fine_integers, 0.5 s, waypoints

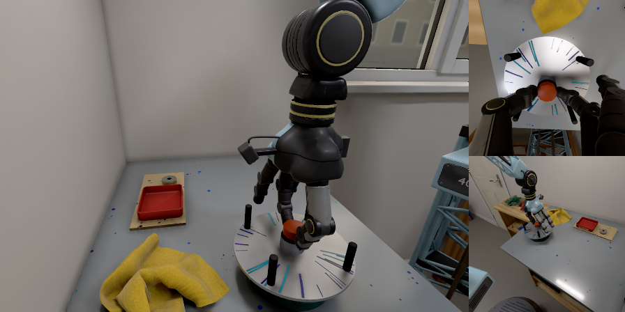R 576 -147 102, 0 1 -100, -29 -96 -1, 30, tips 0 -28 175, 30 100 174, 0 25 178, -30 100 174. Camera 836 87 361, -47 -79 -38, -87 50 3
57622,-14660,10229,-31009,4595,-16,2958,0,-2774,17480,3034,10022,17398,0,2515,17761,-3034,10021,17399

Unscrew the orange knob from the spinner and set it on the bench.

57583,-14754,10419,-29610,-10518,-39,1453,0,854,15733,3034,9398,17638,0,-2836,14445,-3034,9398,17639
